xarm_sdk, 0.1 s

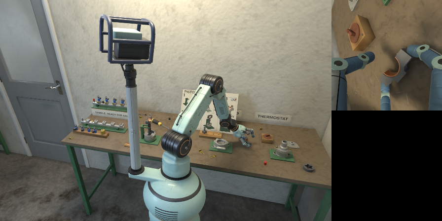R 464 -394 35, 27 -68 -68, -23 64 -73, 70, tips 0 -32 146, 44 21 147, -44 21 147. Base. Camera -926 -234 996, 83 26 -49, 28 -96 -3
arm.set_servo_cartesian([464.5, -394.2, 35.0, -133.0, 0.8, -159.3])
arm.set_gripper_position(421)
arm.move_thumb(0.0, -32.1, 146.2)
arm.move_index(44.1, 21.0, 146.6)
arm.move_middle(-43.7, 21.2, 146.7)
base.move(0.0, 0.0, 0.0)

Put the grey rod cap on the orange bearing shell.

arm.set_servo_cartesian([464.5, -394.3, 53.0, -132.9, 0.9, -159.3])
arm.set_gripper_position(330)
arm.move_thumb(0.0, -31.5, 146.5)
arm.move_index(29.4, 19.0, 145.2)
arm.move_middle(-28.7, 18.8, 145.1)
base.move(0.1, 0.0, 0.0)
